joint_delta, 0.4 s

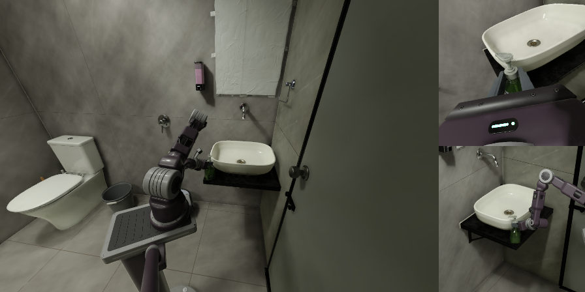R joints -54 69 31 119 37 -80 -23, 374 425 130, 68 55 -49, 63 -78 -1, 33. Camera 143 -375 683, 32 83 -46, 93 -36 0

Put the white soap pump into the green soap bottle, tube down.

R499510501500497491503494
